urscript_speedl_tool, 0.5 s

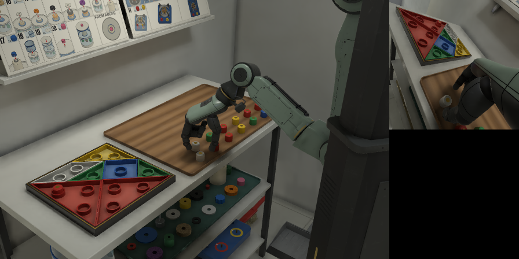R 24 663 1110, 0 100 0, -100 0 10, 31, tips 19 21 149, 19 91 150, 8 52 90, -13 49 79. Base. Camera 718, 0 48 88, 100 -1 0

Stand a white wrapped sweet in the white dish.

speedl(in_tool([-0.001, -0.002, 0.050, 0.00, 0.00, 0.00]), a=5)
rq_move(209)
set_thumb([0.000, 0.018, 0.000])
set_index([0.001, -0.016, 0.001])
set_middle([0.000, 0.000, 0.000])
set_ring([0.000, 0.000, 0.000])
set_base([0.000, 0.000, 0.000])
